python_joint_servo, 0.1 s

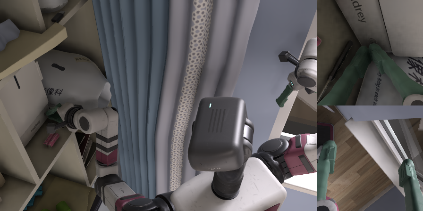R joints 57 143 130 145 -104 -139, 209 -356 147, 21 -24 -95, -11 -97 22, 100. L joints 49 12 111 -25 -102 -66, 570 328 30, 78 47 -40, 34 21 92, 0. Torso joints 816. Camera -269 332 865, 62 -29 -72, -43 -90 0
right.servo_j([0.986, 2.488, 2.266, 2.537, -1.821, -2.429])
right.gripper.move(0.100)
left.servo_j([0.847, 0.213, 1.940, -0.435, -1.779, -1.159])
left.gripper.move(0.000)
torso.move(0.816)

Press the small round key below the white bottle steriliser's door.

right.servo_j([0.983, 2.492, 2.266, 2.538, -1.818, -2.432])
left.servo_j([0.837, 0.225, 1.923, -0.421, -1.754, -1.145])
